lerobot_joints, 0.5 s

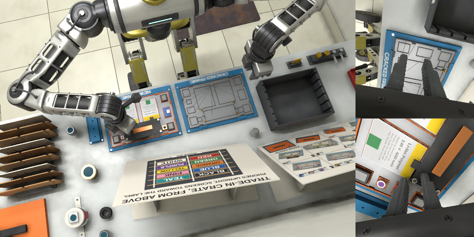R joints 74 55 -68 124 -93 103 115, 360 -203 25, 0 0 -100, 74 67 0, 21. L joints 122 70 -102 130 -70 97 -30, 310 255 111, 0 0 -100, 100 -1 0, 25. Torso joints 235. Base. Camera 668 -67 989, -29 5 -96, 25 97 -2
{"right_j1.pos": 73.8, "right_j2.pos": 54.5, "right_j3.pos": -67.6, "right_j4.pos": 123.7, "right_j5.pos": -92.7, "right_j6.pos": 102.8, "right_j7.pos": 114.9, "right_grip.pos": 19, "left_j1.pos": 122.2, "left_j2.pos": 69.7, "left_j3.pos": -102.0, "left_j4.pos": 130.3, "left_j5.pos": -69.6, "left_j6.pos": 97.0, "left_j7.pos": -29.6, "left_grip.pos": 23, "t1.pos": 235.0, "forward.pos": 0.0, "left.pos": 0.0, "turn_left.pos": 0.0}

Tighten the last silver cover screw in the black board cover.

{"right_j1.pos": 74.1, "right_j2.pos": 54.5, "right_j3.pos": -67.4, "right_j4.pos": 123.6, "right_j5.pos": -92.3, "right_j6.pos": 103.1, "right_j7.pos": 114.0, "right_grip.pos": 14, "left_j1.pos": 122.2, "left_j2.pos": 69.7, "left_j3.pos": -102.0, "left_j4.pos": 130.3, "left_j5.pos": -69.5, "left_j6.pos": 97.0, "left_j7.pos": -29.6, "left_grip.pos": 23, "t1.pos": 235.0, "forward.pos": -0.1, "left.pos": 0.0, "turn_left.pos": 0.0}
